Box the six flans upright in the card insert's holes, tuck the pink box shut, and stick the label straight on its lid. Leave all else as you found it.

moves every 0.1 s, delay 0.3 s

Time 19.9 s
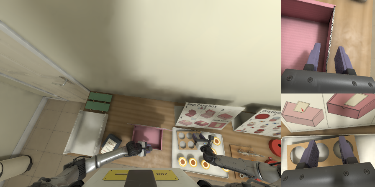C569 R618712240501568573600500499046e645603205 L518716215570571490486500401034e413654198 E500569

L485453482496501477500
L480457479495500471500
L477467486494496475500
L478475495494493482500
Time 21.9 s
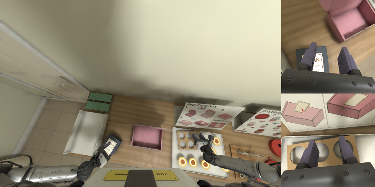C569 R618712240500568573600500499046e645604205 L451682223552569551572498430049e359608205 E500569

hold
hold
R500509500
R500518501
R499524501
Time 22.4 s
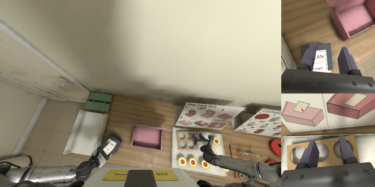C569 R618712240501568573600500499046e645604205 L450683223548571552573500432049e358607205 E500569

R500523501
R500522500
R500518500
R500511500500499500500
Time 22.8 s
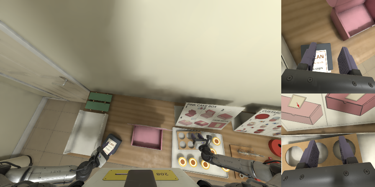C569 R618718241500568573600500499046e643609205 L450683223548571552573500432049e359607205 E500569

hold
hold
R500500500499500500460
hold
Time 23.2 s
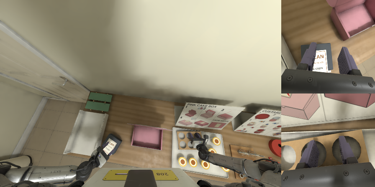C569 R617725241500568574600500500046e639615205 L450683223548571552573500432049e359607205 E500569

R500500500
hold
hold
hold
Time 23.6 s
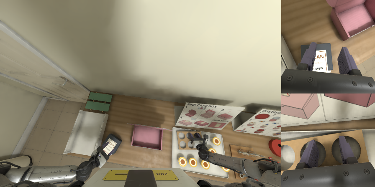C569 R618725241500568573600500500046e639615205 L450683223549570552573500432049e359607205 E500569

hold
hold
hold
hold
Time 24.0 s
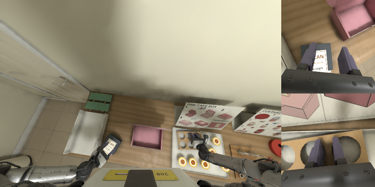C569 R618725241500568573600500500018e639615205 L450683223549570552573500432049e359607205 E500569

R500498500
R500486500
R500471500
R499456499
R493450498501500500500
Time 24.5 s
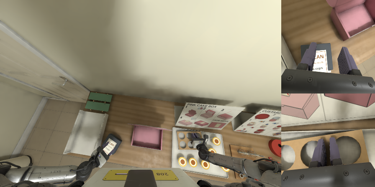C569 R618725241500568573600500500011e639615205 L450683223548570552573500432049e359607205 E500569

R476459495501501500500
R458474491501502500500e502496501
R446488487501503500500
R443495487
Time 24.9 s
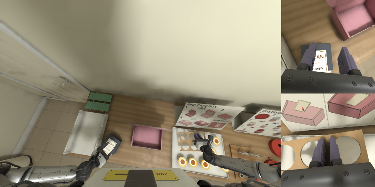C569 R617709240500569573600500500011e646602205 L450683223549570552573500431049e358607205 E500569

R442499486500502500500
R443499486500503500500
R443498487500503501500
R443498488500502501500
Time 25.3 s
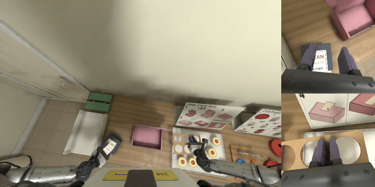C569 R597702236503568573600500496011e645605204 L450683223549570552573500432049e358607205 E500569

R442499492500502500500e470539494
R442501496500502500500e465541496
R441501502500503500500e462541497
R443502506e459539498
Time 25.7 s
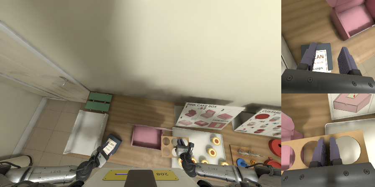C569 R574701230505568573600500493011e636620200 L450683223548570552573500432049e359607205 E500569

R443502510500502500500e456536501
R444503515500502501500
R447504519500502501500
R454505522500502500500
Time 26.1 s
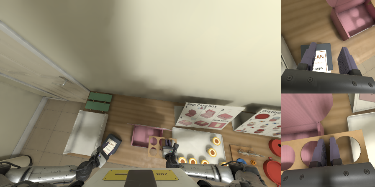C569 R550702230508568573599500489011e620636199 L450683223548571552573500432049e358607205 E500569

R472506524
R489506523
R500504515
hold
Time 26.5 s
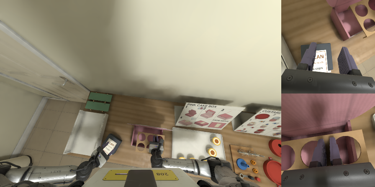C569 R528703237510568573599500486011e602649201 L450683223548571552573500432049e359607205 E500569

hold
hold
R500510504
R499520507
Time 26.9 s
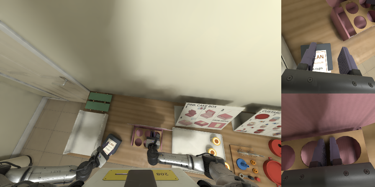C569 R525705244510568573599500486011e599650204 L450683223548570552573500432049e358607205 E500569

R499527508
R500530504
R501530502
R500527501
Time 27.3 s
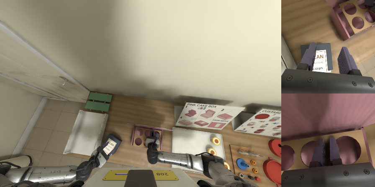C569 R525709245510568573599500486011e597651205 L450683223548570552573500432049e358607205 E500569

R500520501
R500514501499501500525
R500507501e497501504
R500503500500500500500
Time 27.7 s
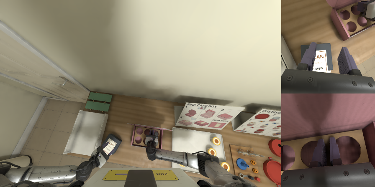C569 R525721247510568573599500486011e593653205 L450683223548571552573500432049e359607205 E500569

hold
hold
hold
hold
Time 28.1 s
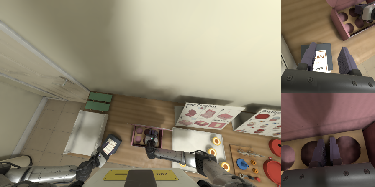C569 R525725247511568573599500485016e591653206 L450683223548570552573500432049e359607205 E500569

R500500500
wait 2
R500487499
R500474498
R502461496
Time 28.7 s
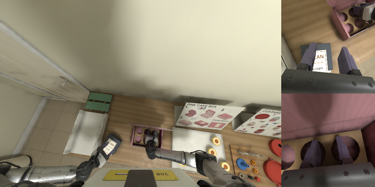C569 R525725247511568573599500485036e591653206 L450683223549570552573500432049e358607205 E500569

R505456493500501500500
R517461484501504501500
R530473475502506501540
R540485468503507500540
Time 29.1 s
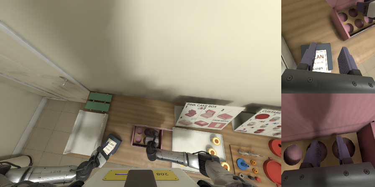C569 R525716246511568572599500486036e595652205 L450683223549570552573500431049e358607205 E500569

R543493467503508500540e529481481
R543496466503508501539e528481482
R543496466503509501500e525480481
R543497464503510501500e522480480
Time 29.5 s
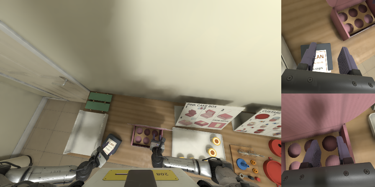C569 R536703237515567573598501479041e606646199 L450683223549570552573500431049e358606205 E500569

R541498464504511501500
R540500464504512501500
R541500462504514501500
R540501461505516501500
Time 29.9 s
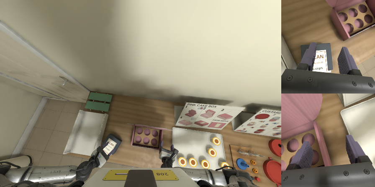C569 R553702223523565573594504467077e617638191 L450683223549570552573500431049e358606205 E500569

R539502461505517501500
R536503462505517501500
R534503465505515501500
R524508474503511501500
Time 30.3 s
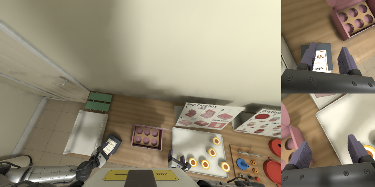C569 R570702207536561571586508450080e623631182 L450683223549570552573500431049e358606205 E500569

R514513486501506501500
R505511496
R501504499500501500500
hold
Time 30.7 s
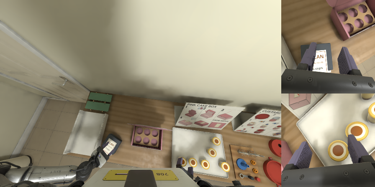C569 R584704193549557566574514434080e624626175 L450683223549571552573500431049e358606205 E500569

R499500500
R500502500
R501509501
R501516502e494508505
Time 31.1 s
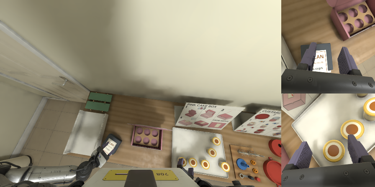C569 R585706192550557565572514432080e623627175 L450683223549570552573500432049e358606205 E500569

R502521503
R502522503
R502521502
R501516501
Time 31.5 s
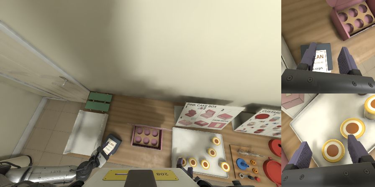C569 R585710192550557565572514432080e621629175 L450683223549570552573500432049e358607205 E500569

R501509501
hold
hold
R500500500500500500478
